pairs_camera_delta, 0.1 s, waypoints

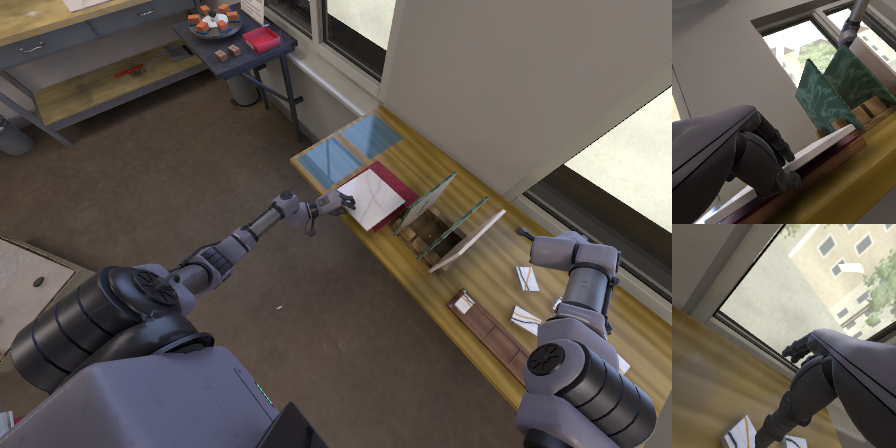R 652 81 676, 36 40 84, 85 -51 -12, 96, tips 15 -12 123, 26 105 124, 5 106 125, -16 106 122, -40 102 103. L 61 -63 854, 78 6 62, -55 54 63, 14, tips 15 -22 125, 21 -50 125, 5 -51 123, -12 -43 55, -28 -41 50. Base. Camera 797, 0 -42 -91

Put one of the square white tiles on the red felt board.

R: position x=+0 y=-1 z=-1 | L: position x=+1 y=+6 z=+13 rotation rx=-0.2 ry=-0.9 rz=+0.9 grip=-13 thumb thumb_x=+0 thumb_y=-4 thumb_z=-1 index index_x=+0 index_y=-3 index_z=+0 middle middle_x=+0 middle_y=-2 middle_z=+0 ring ring_x=+0 ring_y=+0 ring_z=+0 little little_x=+0 little_y=+1 little_z=+1 | base forward=+0 left=+0 turn_left=+0.0
